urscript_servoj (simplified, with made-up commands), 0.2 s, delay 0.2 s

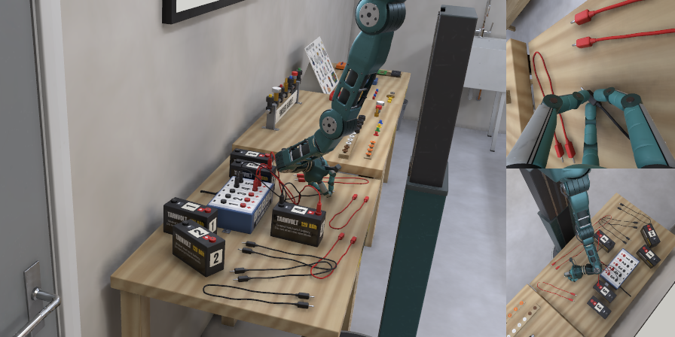R joints 26 9 43 -70 -94 -50, 194 -266 17, -40 -45 -80, 54 59 -60, 11, tips 0 -11 152, 13 7 151, -14 8 151. Torso joints 843. Base. Camera -56 1632 888, 25 -89 -39, -95 -30 6
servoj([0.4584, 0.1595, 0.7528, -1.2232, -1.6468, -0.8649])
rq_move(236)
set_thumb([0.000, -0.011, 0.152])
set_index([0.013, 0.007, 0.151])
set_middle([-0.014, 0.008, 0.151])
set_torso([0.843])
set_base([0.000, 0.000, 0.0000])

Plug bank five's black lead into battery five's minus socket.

servoj([0.4611, 0.1062, 0.8977, -1.2292, -1.6758, -0.9546])
rq_move(255)
set_thumb([0.000, -0.004, 0.149])
set_index([0.004, 0.003, 0.147])
set_middle([-0.005, 0.004, 0.147])
set_base([0.000, 0.000, 0.0002])
